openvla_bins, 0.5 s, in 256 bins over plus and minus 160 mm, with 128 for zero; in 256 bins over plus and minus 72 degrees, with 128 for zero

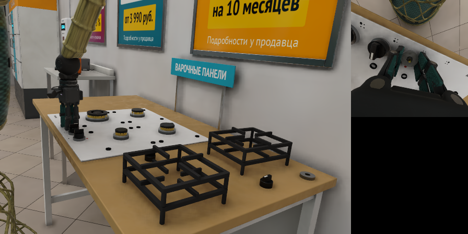R -415 26 1082, -7 97 25, -65 -23 73, 37. Base. Camera 344, 7 -97 -24

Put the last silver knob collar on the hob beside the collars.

128 126 128 128 128 128 117 128 128 128
